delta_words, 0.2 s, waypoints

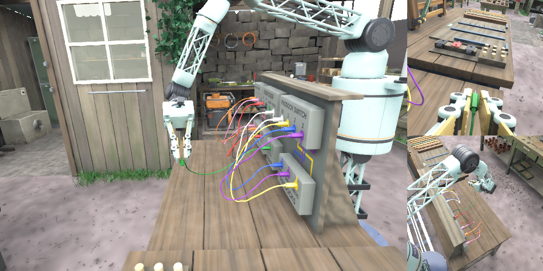R -86 311 731, 10 50 -86, -99 -1 -13, 13. Camera 494, -1 32 95, 100 4 0

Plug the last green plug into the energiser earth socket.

R right 20 up 33 away 48 ccw 16 tipright 1 close 13
